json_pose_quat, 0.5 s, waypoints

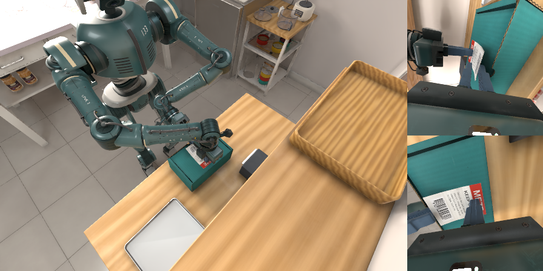R 553 -43 105, 0 0 -100, 100 -7 0, 0. L 458 -31 118, 93 -7 -36, -36 3 -93, 16. Base. Camera 769 -320 837, -35 40 -85, 72 69 3
{"right": {"position": [0.553, -0.043, 0.105], "rotation": [0.001, 0.730, 0.683, 0.000], "gripper": 0.000}, "left": {"position": [0.458, -0.031, 0.118], "rotation": [0.385, -0.560, 0.605, -0.414], "gripper": 0.016}, "base": [0.000, 0.000, 0.000]}

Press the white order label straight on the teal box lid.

{"right": {"position": [0.544, -0.042, 0.110], "rotation": [0.000, 0.726, 0.688, -0.001]}, "left": {"position": [0.457, 0.035, 0.147], "rotation": [0.305, -0.593, 0.667, -0.333], "gripper": 0.015}}
